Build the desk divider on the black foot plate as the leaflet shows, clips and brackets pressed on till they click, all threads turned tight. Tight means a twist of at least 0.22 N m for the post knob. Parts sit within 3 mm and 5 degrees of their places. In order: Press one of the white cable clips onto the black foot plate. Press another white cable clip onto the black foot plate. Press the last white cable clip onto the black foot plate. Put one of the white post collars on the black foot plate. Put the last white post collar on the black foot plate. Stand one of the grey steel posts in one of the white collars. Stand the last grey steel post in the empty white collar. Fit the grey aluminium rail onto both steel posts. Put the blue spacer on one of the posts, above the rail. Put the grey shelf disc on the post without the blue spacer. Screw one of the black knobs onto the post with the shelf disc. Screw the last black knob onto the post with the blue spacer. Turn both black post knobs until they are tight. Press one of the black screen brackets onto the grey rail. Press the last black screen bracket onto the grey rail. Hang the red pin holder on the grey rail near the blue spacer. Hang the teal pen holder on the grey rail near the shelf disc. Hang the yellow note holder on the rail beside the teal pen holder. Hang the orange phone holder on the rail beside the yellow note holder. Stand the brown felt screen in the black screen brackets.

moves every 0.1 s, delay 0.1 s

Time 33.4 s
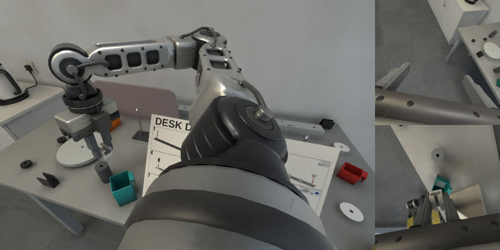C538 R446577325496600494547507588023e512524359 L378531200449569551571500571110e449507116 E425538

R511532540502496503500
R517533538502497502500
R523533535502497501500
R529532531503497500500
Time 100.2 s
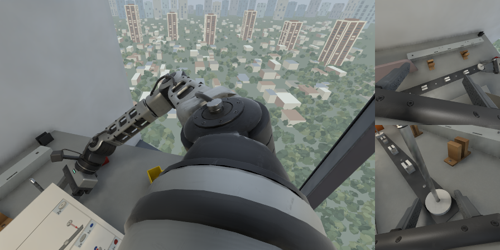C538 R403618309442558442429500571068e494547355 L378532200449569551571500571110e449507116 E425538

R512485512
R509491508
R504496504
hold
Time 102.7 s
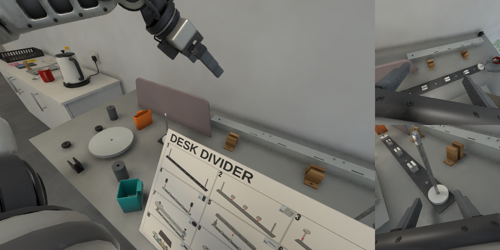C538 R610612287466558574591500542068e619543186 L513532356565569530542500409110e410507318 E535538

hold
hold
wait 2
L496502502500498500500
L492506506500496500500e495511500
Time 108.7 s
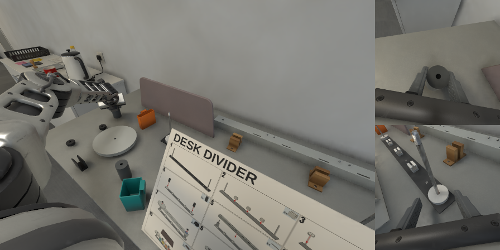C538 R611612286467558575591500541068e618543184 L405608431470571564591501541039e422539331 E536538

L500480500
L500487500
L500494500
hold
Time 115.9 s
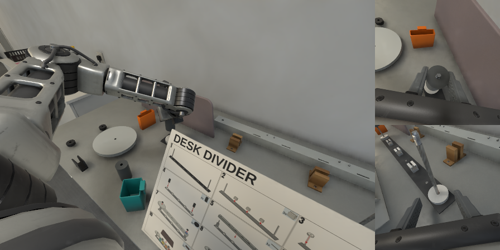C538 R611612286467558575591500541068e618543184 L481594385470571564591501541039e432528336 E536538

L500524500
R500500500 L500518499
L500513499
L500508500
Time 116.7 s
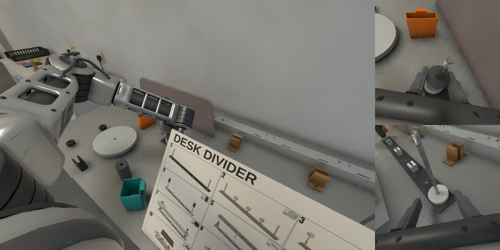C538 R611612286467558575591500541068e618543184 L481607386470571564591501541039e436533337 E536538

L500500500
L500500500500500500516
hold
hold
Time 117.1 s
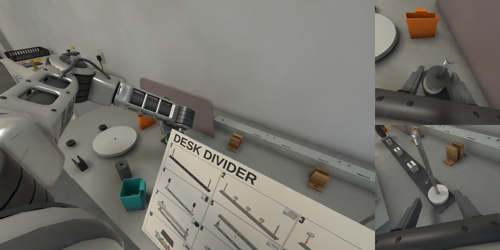C538 R611612286467558575591500541068e618543184 L481607386470570564591501541055e436533337 E536538

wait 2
L501496497
L503491493
L506485488
L507481485
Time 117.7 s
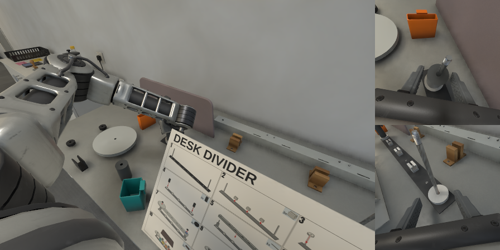C538 R611612286467558575591500541068e618543184 L482604383470571564591501541055e435532337 E536538

L506483487
L504489491
L502495495
hold
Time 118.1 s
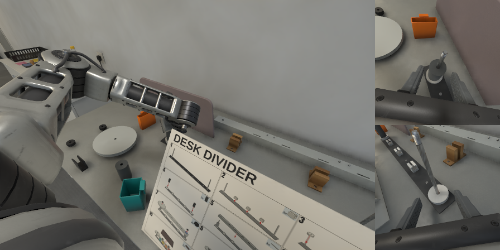C538 R611612286467558575591500541068e618543184 L484598378470571564591501541055e435530337 E536538

hold
hold
L501495501500503500500
L501489501500507500500
L501481500500512500500
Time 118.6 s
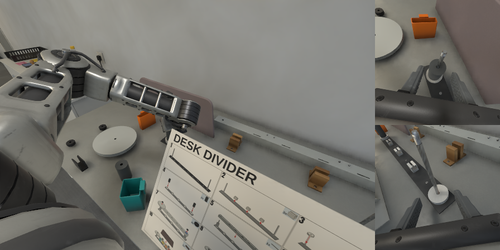C538 R611612286467558575591500541068e618543184 L484597378471571565592501540055e434530336 E536538

L500475498500516500508
L498474497500518499500
L495477495500519500500
L492481492500519500500
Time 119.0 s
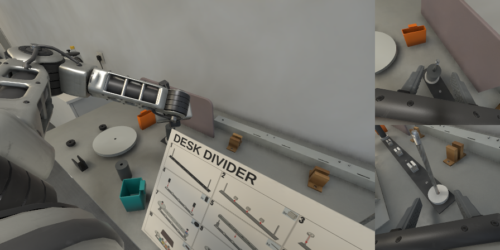C538 R611612286467558575591500541068e618543184 L484588378487571569598500519055e423527332 E536538

L489484490500519500500
L486487487500519500500
L484491485500519500500
L481495483500519500500
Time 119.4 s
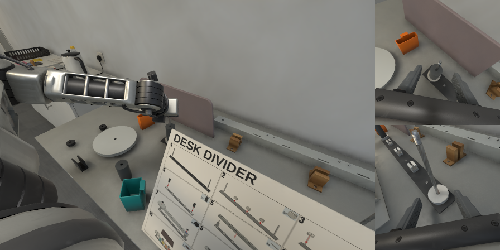C538 R611612286467558575591500541068e618543184 L479580373507571570600500490063e406529320 E536538

L478498482500519500500e463524449
L477500480500519500500e468527445
L477501479499520500500
L477503479500520500500
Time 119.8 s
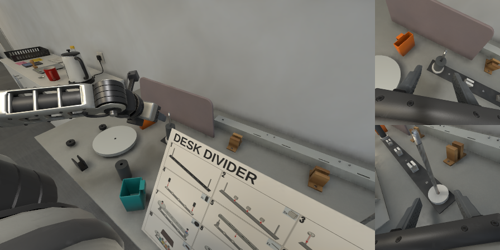C538 R611612286467558575591500541068e618543184 L470579365527571566593500462063e390538299 E536538

L477505479500519500500
L477507480500519501500
L477508481500520501500e493500459
L478510480500520500500e497501465
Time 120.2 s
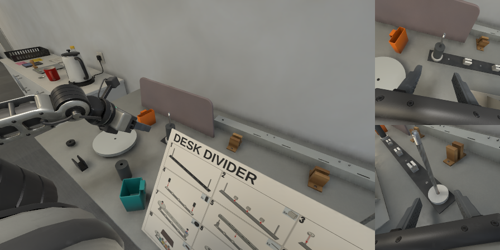C538 R611612286467558575591500541068e618543184 L461581356544571555578500438063e383542277 E536538

L479512480500520500500e499502471
L479514480500520500500e501507476
L480516481500520500500e502510482
L481518481500520500500e503512488
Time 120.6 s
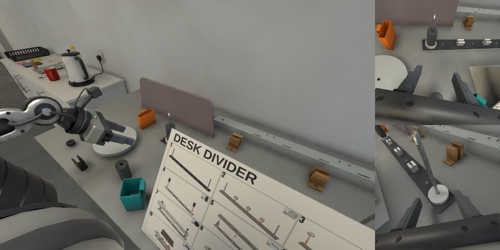C538 R611612286467558575591500541068e618543184 L451585348558571540557500418063e383544263 E536538

L481519481500520500500
L481520481501519500500
L482520483501518501500
L486516487500514501500
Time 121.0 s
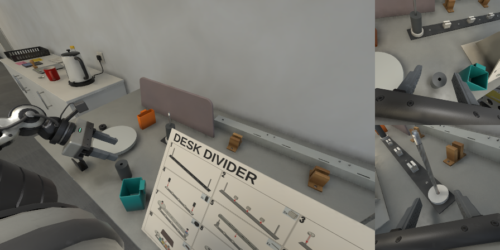C538 R611612286467558575591500541068e618543184 L442593340568570522531500405063e384548259 E536538

L491510492500509500500
L496505495500505500500
hold
hold
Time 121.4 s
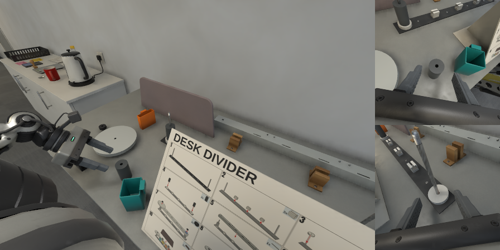C538 R611612286467558575591500541068e618543184 L438598335570570512517500401063e384549259 E536538

hold
L502503501
L505507502
L510512503499500501500e501506507
L513516504e501506509
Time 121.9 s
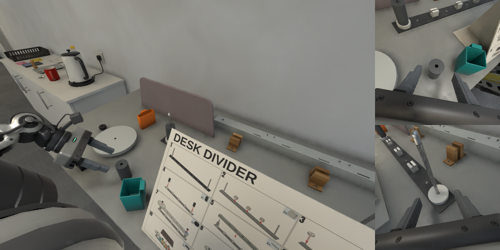C538 R611612286467558575591500541068e618543184 L439600336570570512516500401063e384549260 E536538

L513516504
L510514503
L510513502
L509512502
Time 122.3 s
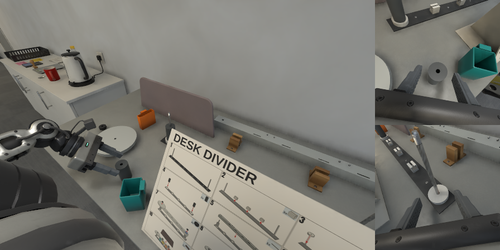C538 R611612286467558575591500541068e618543184 L444606337569571511516499401063e385552264 E536538

L507510501
L505507501
L503504501
hold
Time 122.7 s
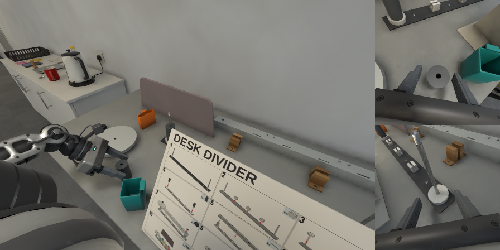C538 R611612286467558575591500541068e618543184 L448611338569571511516500401063e385552267 E536538

L500500500
hold
L500500499500499500471
hold
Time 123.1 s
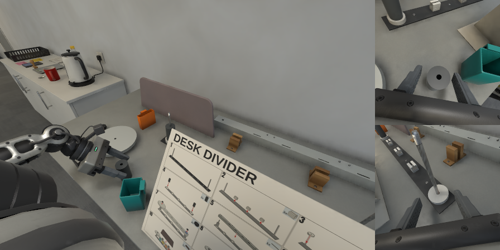C538 R611612286467558575591500541068e618543184 L448611338569571511516500401062e385552267 E536538

L500500500500500500500
hold
L500499500
L500495500500500500493
L500490500
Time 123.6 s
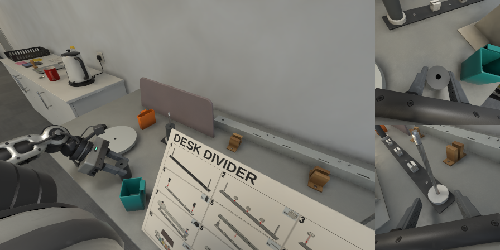C538 R611612286467558575591500541068e618543184 L448611338569571511517500401039e385552267 E536538

L500483500
L500478500e499497496
L500481500
L500487500
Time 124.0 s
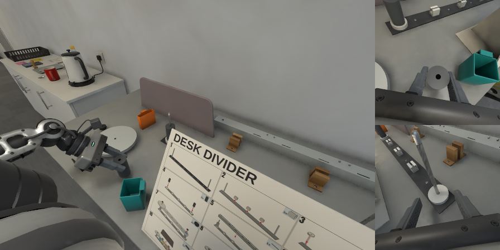C538 R611612286467558575591500541068e618543184 L448605338569571511517500401039e384551265 E536538

L500494500
L500498500
hold
hold
L505498501
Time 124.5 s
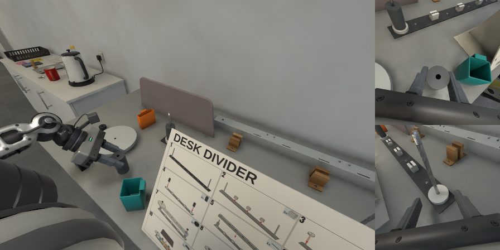C538 R611612286467558575591500541068e618543184 L448601338569571511517500401039e384550265 E536538

L511495503500501500500
L520490506500502500500
L529485508500503500500
L539481511500503500500e502494533
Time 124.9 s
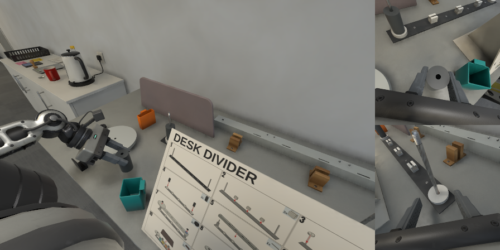C538 R611612286467558575591500541068e618543184 L452599339569571510515499401039e384549269 E536538

L545478512500503500500e505493540
L548477513500504500500e508490545
L549477513500504499500
L549476514501504499500
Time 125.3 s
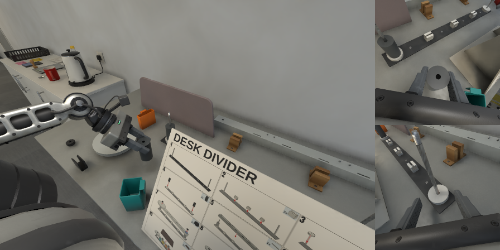C538 R611612286467558575591500541068e618543184 L471590344569572506510499400039e386545286 E536538

L548476513501504500500
L548476513500504500500
L548477513500504499500
L549478512500504499500
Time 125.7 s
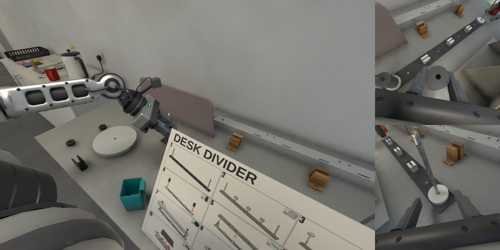C538 R611612286467558575591500541068e618543184 L492580350570572502504500400039e395535307 E536538

L551480509500504500500
L552483505501504500500
L553485501501504500500e543475529
L553489497500504499500e545477525
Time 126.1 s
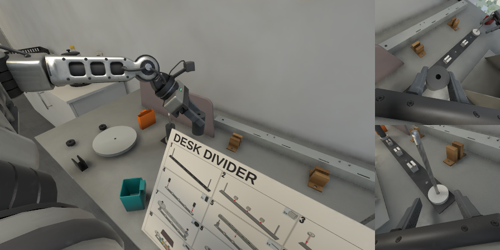C538 R611612286467558575591500541068e618543184 L514572354570571498497500400039e411524324 E536538

L554492494500504499500
L554496489500504500500
L553498486501504500500
L552499484501504500500
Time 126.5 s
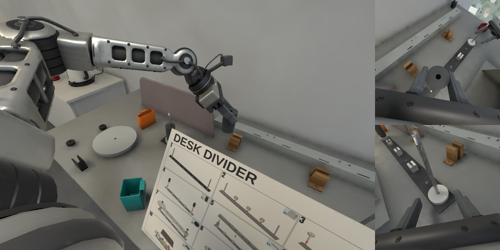C538 R611612286467558575591500541068e618543184 L538568351570571493491499400039e432516334 E536538

L552499482500504499500
L551500479500504500500e549494504
L549500476500504500500e549493500
L547500471500504500500e546493496
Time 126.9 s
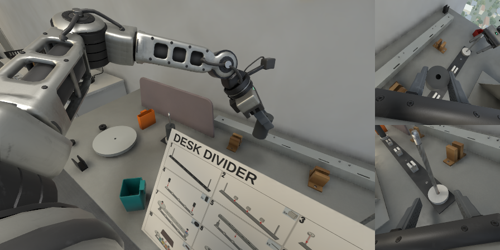C538 R611612286467558575591500541068e618543184 L561568343569571489485500401039e453513338 E536538

L545500468500504499500
L542499465501505499500
L540499462501505500500
L539499460500504500500
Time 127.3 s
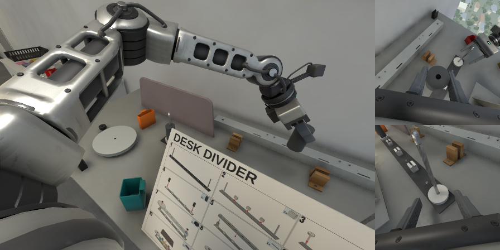C538 R611612286467558575591500541068e618543184 L581568329569571484478500402039e473511335 E536538

L538499460500504500500
L537500460500504499500
L538500459500504499500
L538499459500504500500
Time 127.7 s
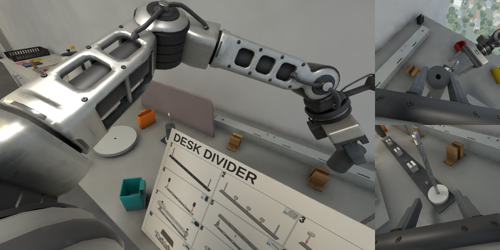C538 R611612286467558575591500541068e618543184 L598568312567571480472500404039e491511328 E536538

L536499461500503500500
L532499466500503499500
L526499472500503499500
L518500480500502500500
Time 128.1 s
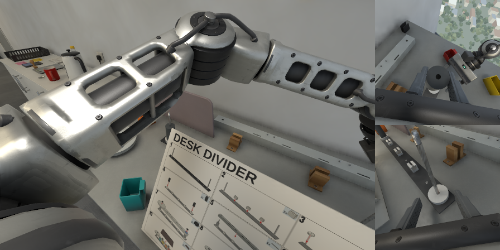C538 R611612286467558575591500541068e618543184 L613568295566571477467500406039e507514317 E536538

L511500488500501500500
hold
L501499499
hold
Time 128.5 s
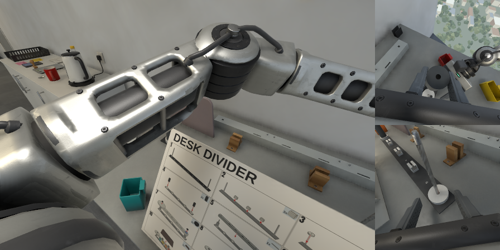C538 R611612286467558575591500541068e618543184 L619568289566571475465500406039e512517312 E536538

hold
L496500502e498495502
L492502503
L486503505
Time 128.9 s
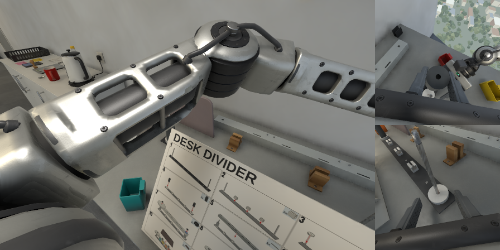C538 R611612286467558575591500541068e618543184 L618568289566571475465500406039e512516313 E536538

L482505506
L484506506
L489507503
L495508501
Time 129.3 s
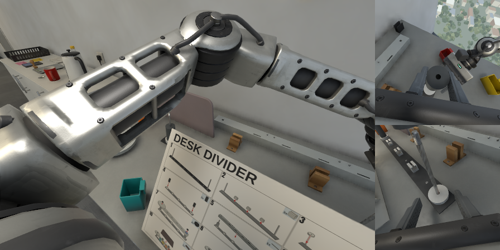C538 R611612286467558575591500541068e618543184 L611571291566571475465500406039e507513317 E536538

L499509500
L500509500
L500508500
L500507500
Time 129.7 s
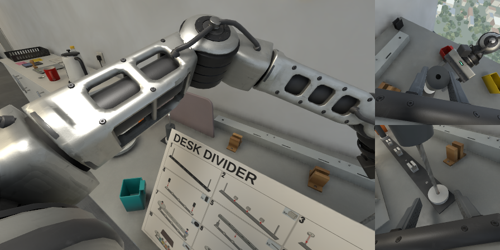C538 R611612286467558575591500541068e618543184 L611575292566571475465500406039e506515318 E536538

L500506500
L500504500
hold
hold
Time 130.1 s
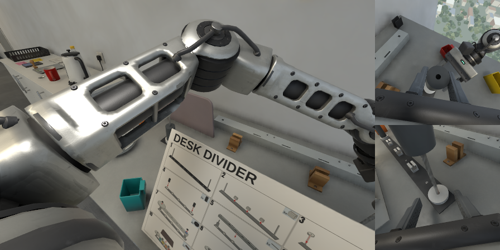C538 R611612286467558575591500541068e618543184 L611577291566571475465500406039e507516318 E536538

hold
L500504500
L500510500
L500519500
L500525500
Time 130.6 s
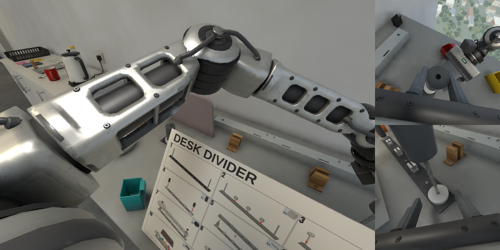C538 R611612286467558575591500541068e618543184 L611580291566571475465500406039e507517318 E536538

L500527500
L500527500
L500528500
L500529500
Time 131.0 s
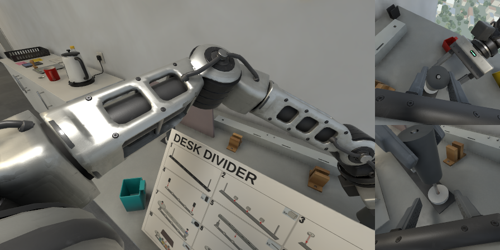C538 R611612286467558575591500541068e618543184 L611592291566571475465500406039e509524318 E536538

L500527500
L499525500
L500518500
L500512500
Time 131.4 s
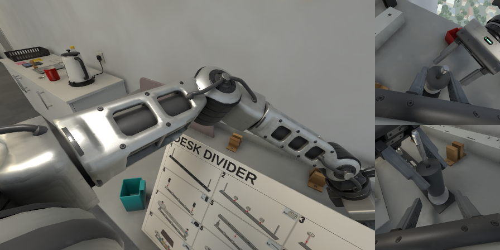C538 R611612286467558575591500541068e618543184 L611604291566571475465500406039e510533317 E536538

L500508500
L500507500
hold
hold
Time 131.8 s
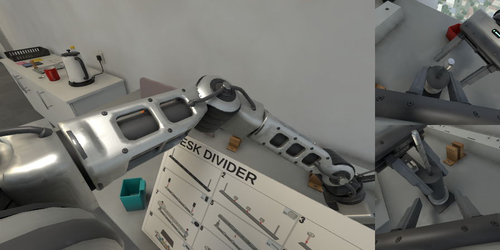C538 R611612286467558575591500541068e618543184 L611607291566571475465500406039e511536316 E536538

hold
hold
L500500500500500500516
hold
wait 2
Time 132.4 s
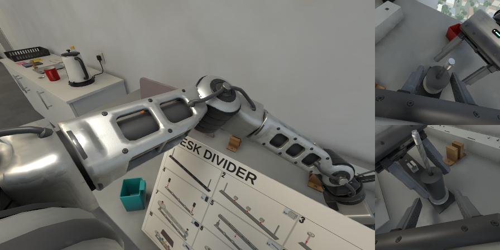C538 R611612286467558575591500541068e618543184 L611607291566571475465500406055e511537316 E536538

hold
L497496501
L493491503
L487485505
L484481506
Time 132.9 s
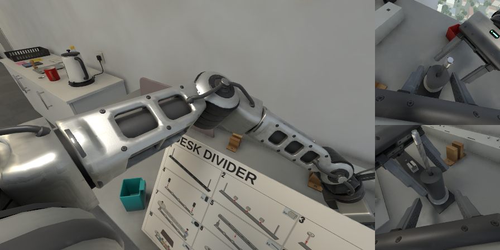C538 R611612286467558575591500541068e618543184 L609605292566571475465500406055e510534317 E536538

L486483505
L491489503
L495495502
hold
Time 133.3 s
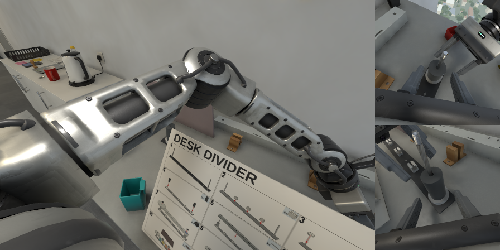C538 R611612286467558575591500541068e618543184 L604598294566571475465500406055e505526321 E536538

hold
hold
R502499496499501500500 L498496501500499500500
R504497490498502499500 L494490504500498501500
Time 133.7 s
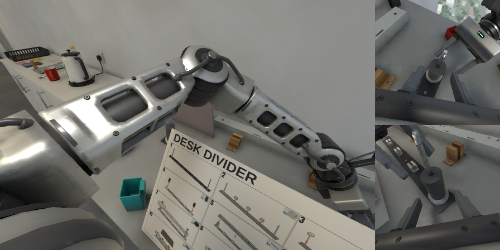C538 R611612286467558575591500541068e618543184 L603598294566571475465500406055e505526322 E536538

R507494480496503498500 L489481507500496501500
R510492471494505498500 L484474510500493501500
R514490461492507497500 L478465513500491502500
R516488454491508496500 L474459516500490502500
